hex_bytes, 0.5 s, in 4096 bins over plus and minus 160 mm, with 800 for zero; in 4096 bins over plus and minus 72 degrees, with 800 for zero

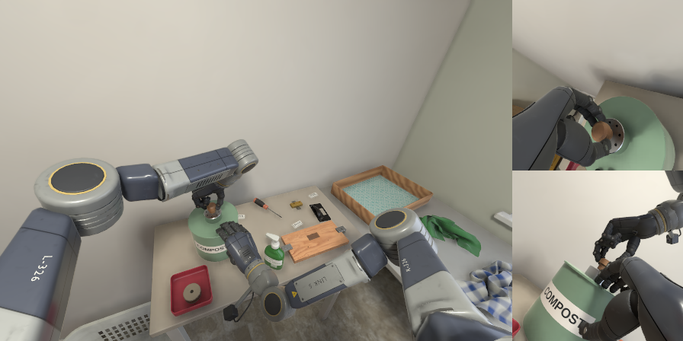R -97 545 383, -47 59 66, -34 -81 47, 62, tips 15 8 125, 21 85 125, 4 85 125, -12 86 122, -27 88 109. L -144 468 465, 0 100 -1, 97 0 -25, 25, tips 16 -26 124, 24 -65 125, 6 -67 125, -10 -40 65, -21 -39 59. Base. Camera 661, 0 58 82, 100 0 0

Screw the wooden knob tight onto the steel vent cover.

8048018008008008008418008008008008008008008008008008008008008008007FA80980A802801E9AE917F87AB7E280082A7FD8038337EA8028027D37FA7FC7E2800800800
